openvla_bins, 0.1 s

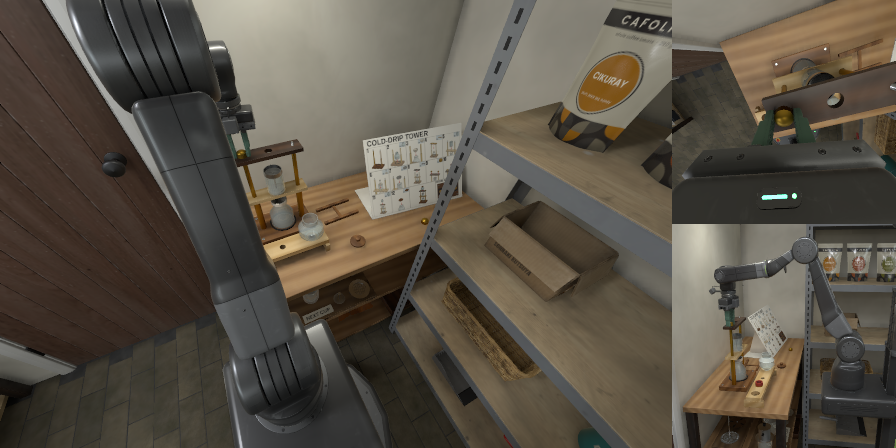R -268 -203 731, 0 68 73, 97 -18 17, 27. Base. Camera 1458, 0 -68 -73

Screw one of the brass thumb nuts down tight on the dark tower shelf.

128 128 128 128 157 159 0 128 128 128
